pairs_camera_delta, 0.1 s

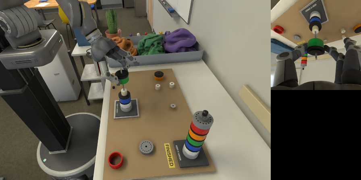R -61 -64 668, 51 75 42, 44 -65 62, 49, tips 0 -38 175, 30 98 175, 0 34 178, -30 95 176. Base. Camera 626, -5 -74 -67

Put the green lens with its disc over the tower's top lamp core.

position x=+2 y=+21 z=+21 rotation rx=-1.3 ry=-0.4 rz=+0.6 grip=-15 thumb thumb_x=+0 thumb_y=+14 thumb_z=-4 index index_x=+0 index_y=+0 index_z=+0 middle middle_x=+0 middle_y=-21 middle_z=-6 ring ring_x=+0 ring_y=+0 ring_z=+0 | base forward=+0 left=+0 turn_left=+0.0
